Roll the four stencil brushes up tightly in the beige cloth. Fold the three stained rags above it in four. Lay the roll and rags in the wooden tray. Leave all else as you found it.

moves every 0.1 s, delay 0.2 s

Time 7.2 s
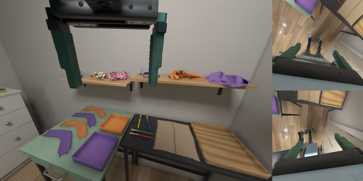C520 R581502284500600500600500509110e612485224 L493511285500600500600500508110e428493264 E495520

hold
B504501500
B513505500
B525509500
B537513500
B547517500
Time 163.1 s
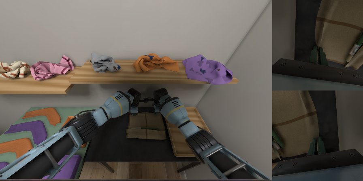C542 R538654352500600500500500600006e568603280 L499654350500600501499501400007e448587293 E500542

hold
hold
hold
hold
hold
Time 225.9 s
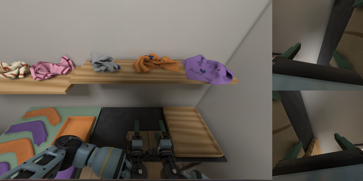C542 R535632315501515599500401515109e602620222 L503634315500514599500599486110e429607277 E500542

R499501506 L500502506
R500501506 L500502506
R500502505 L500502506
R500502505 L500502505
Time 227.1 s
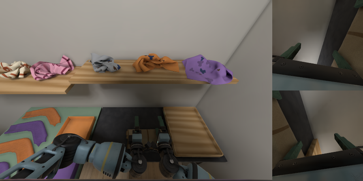C542 R535634323501515599500401515109e600621226 L503634323500514599501599486109e429605279 E500542

R501502506 L500502506
R501501506 L500501506
R500501505 L500502505
R500501505 L499502506
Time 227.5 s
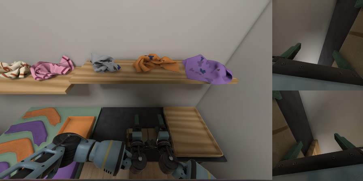C542 R535634325500514599500401514109e599621228 L503634325500514599501599486109e429605279 E500542

R500501506 L500502506
R500501506 L500502506
R500501506 L500501505
R500501506 L500501506
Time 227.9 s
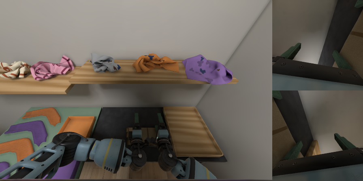C542 R535634328501515599500401515109e599621229 L503634328500514599500599486109e429604280 E500542

R501500506 L500502506
R501500506 L500502505
L500501503
hold
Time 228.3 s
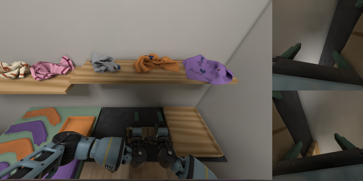C542 R535634330500515599500401515109e598621231 L503634330500514599500599486109e429604280 E500542

hold
hold
hold
hold
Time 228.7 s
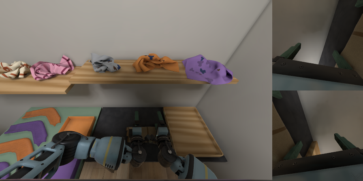C542 R535634331500515599500401515109e598621231 L503634331500514599500599486109e429603281 E500542

hold
hold
hold
hold
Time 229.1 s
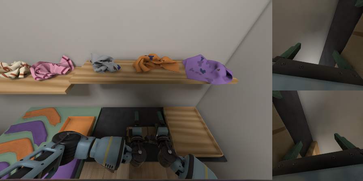C542 R535634331500515599500401515109e598621231 L503634331500514599500599486109e429603281 E500542

hold
R500501502 L500502501
R499501504501501500500 L500502504500501500500
R499501506 L500502505
R500502506 L500502506
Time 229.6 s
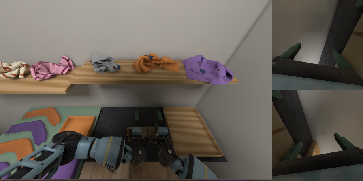C542 R535634331501514599500401514109e598621232 L503634331500514599500599486109e429603281 E500542

R500501506 L500502506
R500501506 L500502505
R500501506 L500501505
R500501506 L500501506
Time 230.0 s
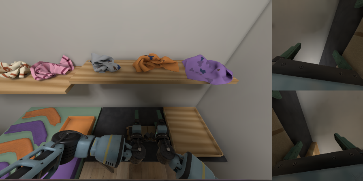C542 R535634334501514599500401514109e596621233 L503635334501514599500599486109e428603281 E500542

R500501506 L500501506
R500500506 L500501505
R500500505 L500502505
R500501506 L500502506
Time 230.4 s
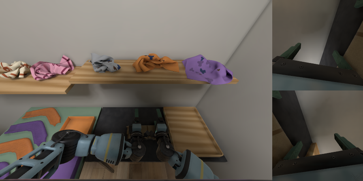C542 R535634336501514599500401514109e596621235 L503635336501514599500599486109e428602282 E500542

R500501506 L500502506
R500501506 L500502506
R501501506 L500501505
R501500506 L500501505
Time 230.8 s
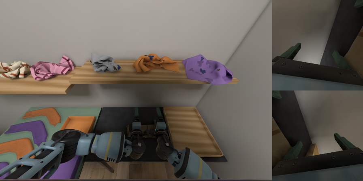C542 R535634339501514599500401514109e595621236 L503635339501514599500599486109e429602282 E500542

R500500506 L500502506
R500501506 L500501506
R500501506 L500501505
R500501505 L500501506
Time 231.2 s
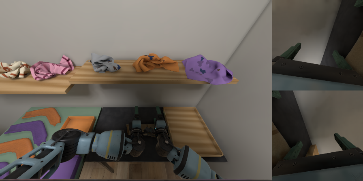C542 R535634341501514599500401514109e594621238 L503635341501514599500599486109e429601282 E500542

R500501505 L500501506
R500500506 L500501506
R500500506 L501501506
R500501506 L501501506
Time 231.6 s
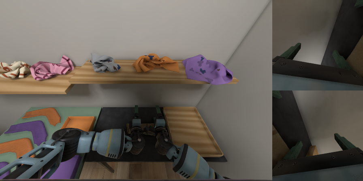C542 R535635343501514599500401514109e594621239 L503635344501514599500599486109e429601283 E500542

R500501506 L500501505
R500501506 L499501505
R500501506 L500502506
R501501506 L500502506
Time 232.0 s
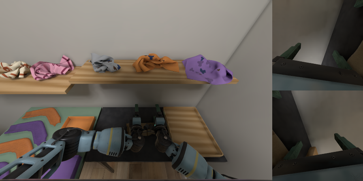C542 R535635346501514599500401514109e593621241 L503635346501514599500599486109e430601283 E500542

R501501504 L500502504
hold
L500501500
hold
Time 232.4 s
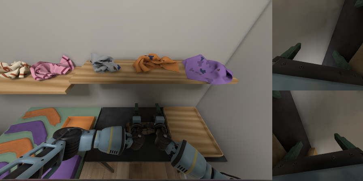C542 R535635348501514599500401514109e592621242 L503636348501514599500599486109e430600284 E500542

hold
R500501502 L500501501
R500501504 L500501504501500501500
R500501506500499500500 L500501505
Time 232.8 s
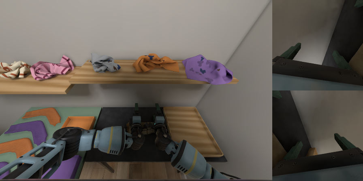C542 R535635348501514599500401514109e592621242 L503635348501514599500599486109e430600284 E500542

R500500506 L500502505
R501500506 L500502506
R500501506 L500501506
R500501506 L500501506
